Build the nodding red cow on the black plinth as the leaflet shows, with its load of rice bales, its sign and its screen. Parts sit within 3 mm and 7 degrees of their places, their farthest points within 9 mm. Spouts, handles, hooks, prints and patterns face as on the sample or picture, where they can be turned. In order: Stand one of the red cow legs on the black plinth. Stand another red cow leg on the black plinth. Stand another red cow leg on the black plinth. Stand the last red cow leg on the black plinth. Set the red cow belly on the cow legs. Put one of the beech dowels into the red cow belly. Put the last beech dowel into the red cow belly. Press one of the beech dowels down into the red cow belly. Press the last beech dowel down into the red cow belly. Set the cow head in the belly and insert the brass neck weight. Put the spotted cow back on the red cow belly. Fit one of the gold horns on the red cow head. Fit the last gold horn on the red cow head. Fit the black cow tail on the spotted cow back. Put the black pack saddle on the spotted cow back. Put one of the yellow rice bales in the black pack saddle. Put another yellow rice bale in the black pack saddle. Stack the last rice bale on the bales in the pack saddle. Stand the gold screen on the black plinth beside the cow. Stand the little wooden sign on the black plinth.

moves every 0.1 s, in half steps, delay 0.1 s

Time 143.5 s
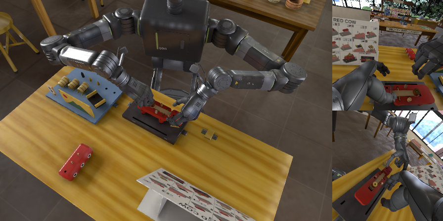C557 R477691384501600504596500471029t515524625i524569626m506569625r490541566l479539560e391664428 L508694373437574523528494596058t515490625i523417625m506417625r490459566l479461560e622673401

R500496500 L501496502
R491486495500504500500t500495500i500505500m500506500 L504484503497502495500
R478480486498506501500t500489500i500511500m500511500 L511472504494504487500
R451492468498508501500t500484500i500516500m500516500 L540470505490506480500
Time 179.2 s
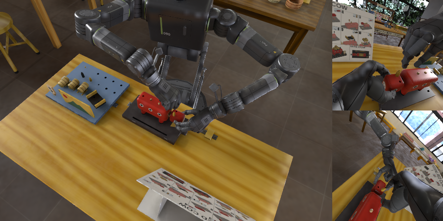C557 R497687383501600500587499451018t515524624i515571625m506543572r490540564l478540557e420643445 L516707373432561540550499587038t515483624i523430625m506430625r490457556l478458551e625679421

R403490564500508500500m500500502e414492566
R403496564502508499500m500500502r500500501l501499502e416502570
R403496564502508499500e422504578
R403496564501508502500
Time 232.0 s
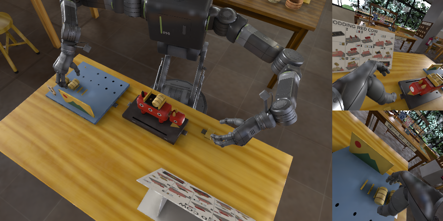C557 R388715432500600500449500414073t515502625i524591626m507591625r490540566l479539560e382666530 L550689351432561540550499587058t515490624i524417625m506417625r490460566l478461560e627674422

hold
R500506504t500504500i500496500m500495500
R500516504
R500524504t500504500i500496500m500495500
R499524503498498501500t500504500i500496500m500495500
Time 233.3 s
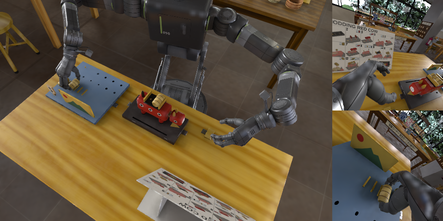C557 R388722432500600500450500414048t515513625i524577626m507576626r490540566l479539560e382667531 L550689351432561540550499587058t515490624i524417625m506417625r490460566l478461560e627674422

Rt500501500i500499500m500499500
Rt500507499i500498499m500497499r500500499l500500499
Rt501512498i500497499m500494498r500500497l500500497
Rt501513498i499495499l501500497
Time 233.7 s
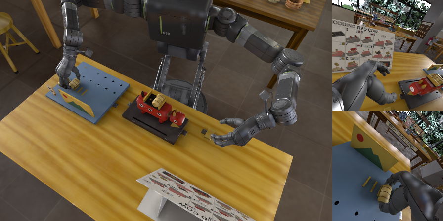C557 R388722432500600500450500414046t515513624i524575625m506575626r490540565l479539559e382667531 L550689351432561540550499587058t515490624i524417625m506417625r490460566l478461560e627674422

Rt501512499r500500497
Ri499493499m500493498r500500497l501501497
hold
Rr500500497l500500498
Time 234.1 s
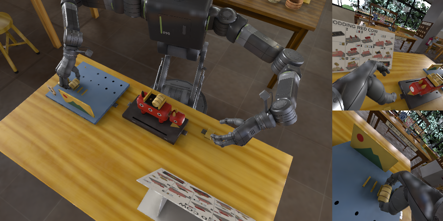C557 R388722432500600500450500414045t515514624i523575625m506575625r490540561l479539555e382667531 L550689351432561540550499587058t515490624i524417625m506417625r490460566l478461560e627674422

Rt501513499m500494499r500500497l500500498
hold
R501494502
R501472502i500495499r500501498l500501499
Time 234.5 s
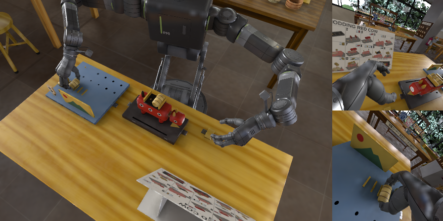C557 R388722432500600500450500414045t515514625i523575625m507574625r490540558l479540553e382667531 L550689351432561540550499587058t515490624i524417625m506417625r490460566l478461560e627674422

R501444502
R500414500
R501394502r499501499l500501499
R506386498
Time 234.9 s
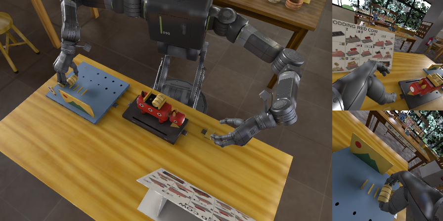C557 R388709432500600499450499414045t515514625i524575625m507575625r491541557l479541552e382666531 L550689351432561540550499587058t515490624i524417625m506417625r490460566l478461560e627674422

R518386495
R542400485m499493498r500502499
R568418473502502499500e494454435 Le500502500
R586442464e498442423
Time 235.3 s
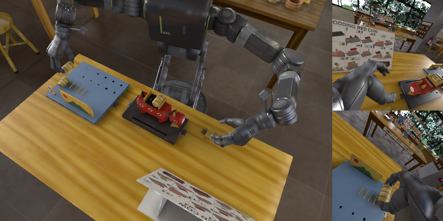C557 R394688430500600499450499414045t515514625i524575625m506575625r490542556l478541551e380660521 L550689351432561540550499587058t515490624i524417625m506417625r490460566l478461560e627674422

R597458459
R604476458500500500500
R605486457
R604494458e522450408
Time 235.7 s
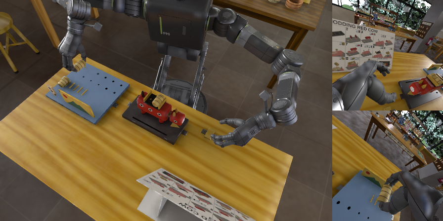C557 R414680421500600500449500414045t515514625i524575625m506574625r490543556l478541551e382649503 L550689351432561540550499587058t515490624i524417625m506417625r490460566l478461560e627675422

R606496458e531448404
R606496458e539452402
R605498457e548456401
R604498458
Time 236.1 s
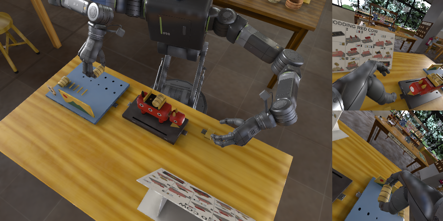C557 R436680412500600500449500414045t515514625i524575625m506574625r490543556l478541551e390638483 L550689351432561540550499587058t515490624i524417625m506417625r490460566l478461560e627674422

R604500458
R604498458
R602498459e577474416
R605500460e583476421
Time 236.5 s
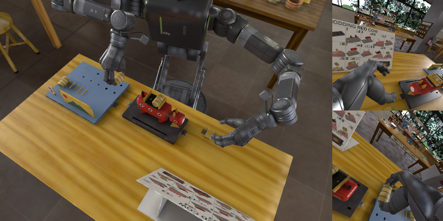C557 R458680402500600500449500414045t515514625i524575625m506574625r490543556l478541551e405632464 L550689351432561540550499587058t515490624i524417625m506417625r490460566l478461560e627675422

R605502460e588482425
R602506459t500512498e589490431
R594512462e587498440
R567526474
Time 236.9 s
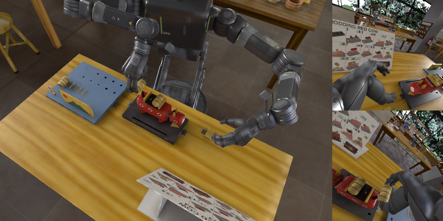C557 R479681393500600500449500414045t515514625i524575625m506574625r490543556l478541551e423629449 L550689351431561540550499587058t515490624i524417625m506417625r490460566l478461560e627674422

R530536488
R506526498
hold
hold
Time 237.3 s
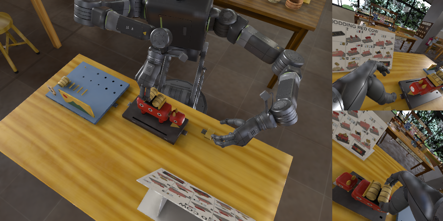C557 R486687390500600500449500414045t515514624i524575625m506574625r490543556l478541551e427632446 L550689351432561540550499587058t515490624i524417625m506417625r490460566l478461560e627675422

hold
hold
hold
hold
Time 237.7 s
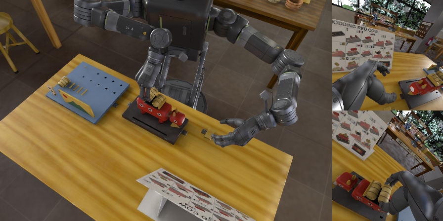C557 R486687390500600500449500414045t515514624i524575625m506574625r490543556l478541551e427632446 L550689351432561540550499587058t515490624i524417625m506417625r490460566l478461560e627675422

hold
R498496504
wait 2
R497498502
hold
R497502502
R498508504502502499500
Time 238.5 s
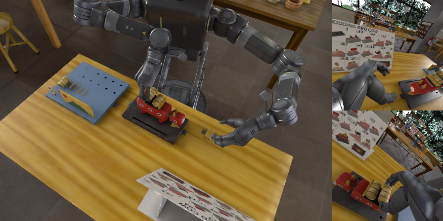C557 R486687390500600500449500414045t515514624i524575625m506574625r490543556l478541551e426632446 L550689351432561540550499587058t515490624i524417625m506417625r490460566l478461560e627675422

R497512502503502498500
R498514501
R498512501
R499510503
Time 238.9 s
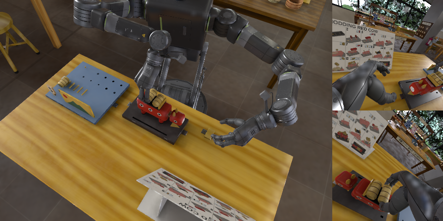C557 R486690390501600502448502415045t515514624i524575625m506574625r490543556l478541551e426634445 L550689351432561540550499587058t515490624i524417625m506417625r490460566l478461560e627675422

R499508503
R499506503
R498504504
R498502504
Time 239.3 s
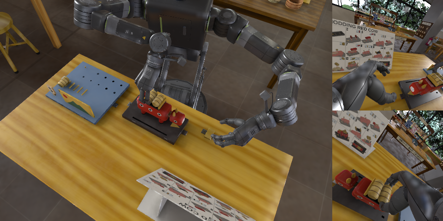C557 R486692391501600502448502414045t515514624i524575625m506574625r490543556l478541551e426635445 L550689351432561540550499587058t515490624i524417625m506417625r490460566l478461560e627675422

hold
R499500503
hold
hold
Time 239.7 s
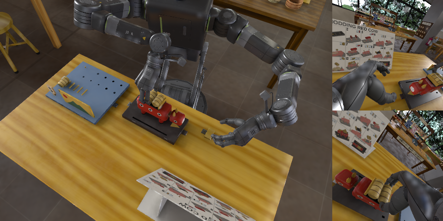C557 R486692391501600501448502414045t515514624i524575625m506574625r490543556l478541551e426635445 L550689351432561540550499587058t515490624i524417625m506417625r490460566l478461560e627675422

Rt500510499i499496500m500496499
R497498502t500503500i500499500m500498500
Rt500499500i500501500m500501500
Rt500499500i500501500m500501500
Rt500499500i500502500m500502500
R499494503t500498500i500503500m500502500
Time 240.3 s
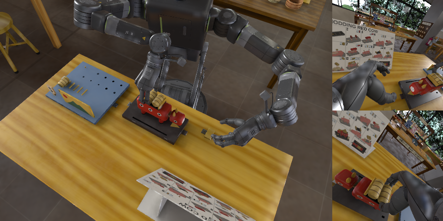C557 R485692391501600502448502414049t515512624i524576625m506576625r490543556l478541551e426635445 L550689351431561540550499587058t515490624i524417625m506417625r490460566l478461560e627675422

R498472504t500495500i500507500m500507500r500499501l500499501
R490454506t500490500i500512500m500513500r500499502l500499504
R454466520i500512500m500513500r500498506l500499503e464484530
R418492535t500495500r500499504l501499506e430498547
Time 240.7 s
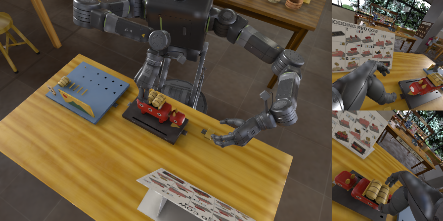C557 R484686391501600501448502414065t515505624i524586625m506586625r490542557l478540553e423632448 L550689351431561540550499587058t515490624i524417625m506417625r490460566l478461560e627675422

R395512543l501499504e410512560
R391518545r500498503l501499504e411520566
R393522544r500498503l500500502e415526571
R398522544498500501500r500499503e421530577
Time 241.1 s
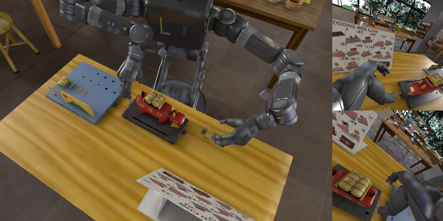C557 R463689400501600501448502414074t515502624i524591625m506591625r490540562l479539558e404636462 L550689351432561540550499587058t515490624i524417625m506417625r490460566l478461560e627675422

R396522545l500500501e426530585
R396526545r500501501
R395522543r500501501
R395524543r500501501
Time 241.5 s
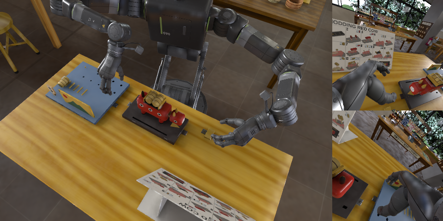C557 R442694408501600500448501414074t515502624i524591625m506591625r490540565l478539560e389644481 L550689351431561540550499587058t515490624i524417625m506417625r490460566l478461560e627674422

R395524543
R396524545r500500501
R396524545e477540605
R396524545
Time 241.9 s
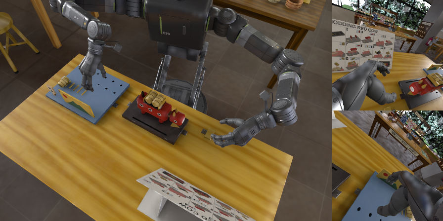C557 R420700417501600501448501414074t515502624i524591625m506591625r490540566l478539560e381653503 L550689351432561540550499587058t515490624i524417625m506417625r490460566l478461560e627675422

R396524542
R396524542
R395524543
R398524544
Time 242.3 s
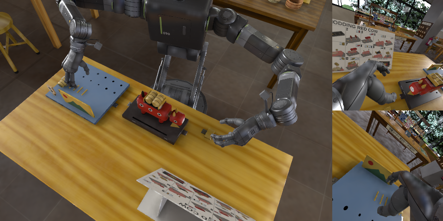C557 R398705426501600501448501414074t515502624i524591625m506591625r490540566l478539560e380663522 L550689351432561540550499587058t515490624i524417625m506417625r490460566l478461560e627675422

R399526543499500503500
R403528541
R428532532
R456532521
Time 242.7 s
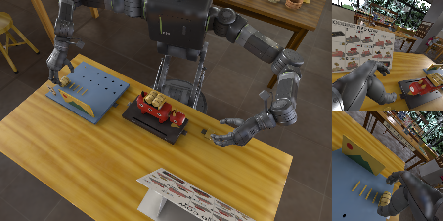C557 R378711434500600500448500414074t515502624i524591625m506591625r490540566l478539560e383668534 L550689351432561540550499587058t515490624i524417625m506417625r490460566l478461560e627675422

R482520509
R495506503
hold
hold
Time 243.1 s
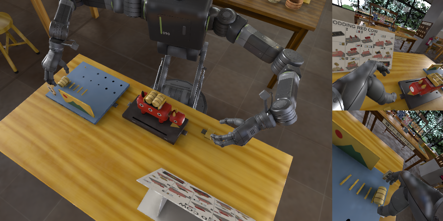C557 R374715436500600500448500414074t515502624i524591625m506591625r490540566l478539560e383668536 L550689351432561540550499587058t515490624i524417625m506417625r490460566l478461560e627675422

hold
hold
R503498501
R504496500
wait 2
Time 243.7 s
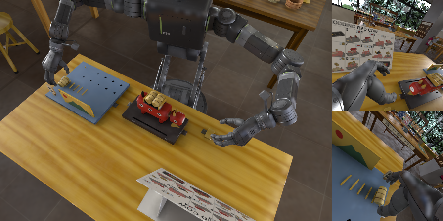C557 R374715435500600500448500414074t515502624i524591625m506591625r490540566l478539560e383668535 L550689351432561540550499587058t515490624i524417625m506417625r490460566l478461560e627675422

hold
R503506501497492499500t500505500i500494500m500495500
R503516501497488499500
R502524503500492500500t500505500i500494500m500495500
R501524502t500504500i500494500m500495500
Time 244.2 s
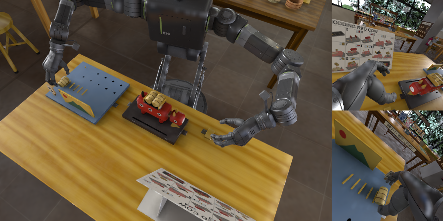C557 R375717435500600500453500412065t515506624i524586625m506587625r490540566l478539560e383669536 L550689351432561540550499587058t515490624i524417625m506417625r490460566l478461560e627675422

R501522502t500504500i500494500m500495500
R501516502t500504500i500495500m500495500
Rt500504500i500495500m500495500
Rt500504500i500495500m500495500
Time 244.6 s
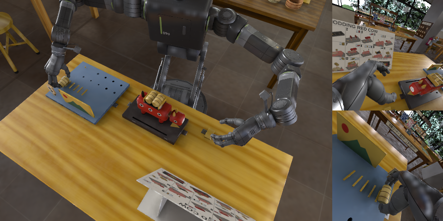C557 R375722435500600500453500412054t515511624i524579625m506581625r490540566l478539560e383669536 L550689351432561540550499587058t515490624i524417625m506417625r490460566l478461560e627675422

Rt500504500i500495500m500495500
Rt500504500i500495500m500495500
Rt500499500i500501500m500495500
Rt500501500i500499500m500499500
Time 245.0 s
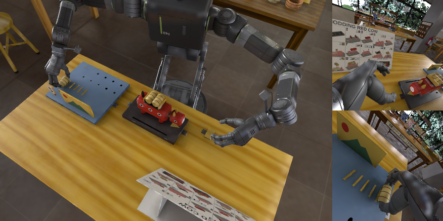C557 R375722435500600500453500412047t515513625i524575625m506576626r490540566l478539560e383669536 L550689351432561540550499587058t515490624i524417625m506417625r490460566l478461560e627675422

Rt500506499i500498499m500499499r500500499l500500499
Rt501512499i499495500m500497499r500500497l501500497
Rt501513498i499495499m500495498
Rt501512499r500500497l501501497
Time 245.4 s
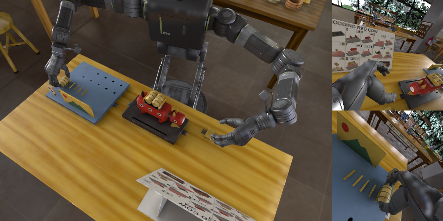C557 R375722435500600500453500412046t515514624i524575625m506576625r490540564l479539558e383669536 L550689351432561540550499587058t515490624i524417625m506417625r490460566l478461560e627675422

Rt500512499i500492499m500493499r500500497l501500497
Rr500500497l500500498
Rr500500497l500500498
hold
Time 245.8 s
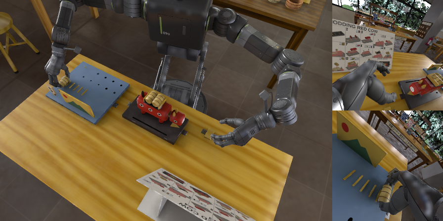C557 R375722435500600500453500412045t515514624i524574625m506575626r491540560l479540554e383669536 L550689351432561540550499587058t515490624i524417625m506417625r490460566l478461560e627675422

Ri499494499r500501497l500501498
hold
R501494502
R501474502t501513498r499501499l500501498
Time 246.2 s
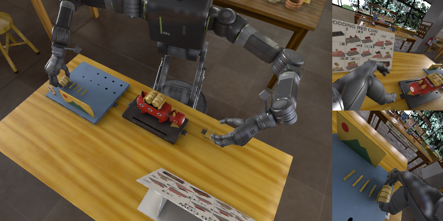C557 R375722435500600500453500412045t515514624i524574625m506575626r491541558l479540553e383669536 L550689351432561540550499587058t515490624i524417625m506417625r490460566l478461560e627675422

R504450500
R530436488
R560436476r500501499
R586446467500502500500
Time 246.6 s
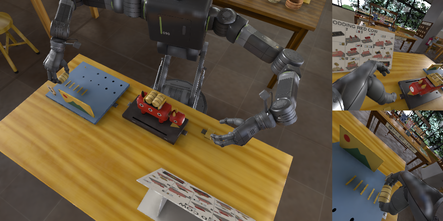C557 R383709432500600500453500412045t515514624i524574625m506575626r490542556l478541551e383667533 L550689351432561540550499587058t515490624i524417625m506417625r490460566l478461560e627675422

R595458463
R600464460e488464429 Le501500502
R600468460
R600468460500502500500
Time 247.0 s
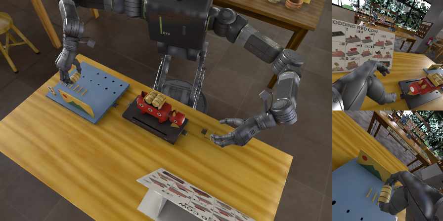C557 R400703424500600499452499412045t515514624i524574625m506575626r490542556l478541551e380661519 L550689351432561540550499587058t515490624i524417625m506417625r490460566l478461560e627675422

R601472462
R601472462
R601470462e521446399
R600470460
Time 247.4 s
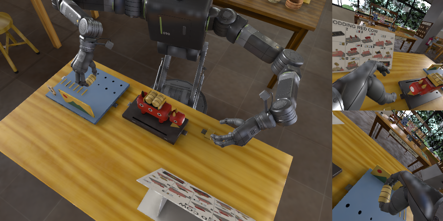C557 R421697416500600500451500413045t515514624i524574625m506575626r490542556l478541551e382651499 L550689351432561540550499587058t515490624i524417625m506417625r490460566l478461560e627675422

R600470460499502498500
R601472462
R601472462e555456401
R600470460500500500500e566454403
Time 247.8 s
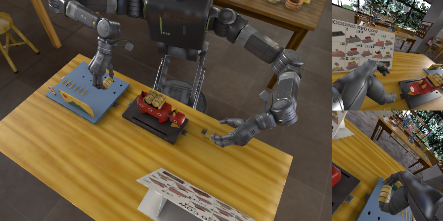C557 R442692407500600500450500413045t515514624i524574625m506575626r490542556l478541551e391641478 L550689351432561540550499587058t515490624i524417625m506417625r490460566l478461560e627675422

R600470460e572458409
R598472461e576462418
R597472462499502498500
R598472464
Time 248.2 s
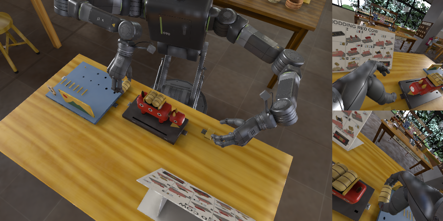C557 R463686399500600500450500413045t515514624i524574625m506575626r490542556l478541551e407633460 L550689351431561540550499587058t515490624i524417625m506417625r490460566l478461560e627674422

R600474463
R598474461500500500500
R594478462e594482450
R571494474500502500500
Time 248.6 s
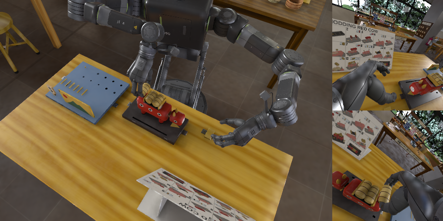C557 R484681390500600501449501414045t515514624i524574625m506575626r490542556l478541551e425629448 L550689350431561540550499587058t515490624i524417625m506417625r490460566l478461560e627674422

R542508485499502498500
R516510495
R503504501
hold
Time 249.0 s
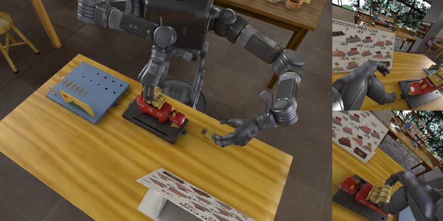C557 R490683388500600500448501414045t515514624i524574625m506575626r490542556l478541551e431630445 L550689351432561540550499587058t515490624i524417625m506417625r490460566l478461560e627674422

hold
hold
hold
Rt502513499m500494498r500501499
R495498503
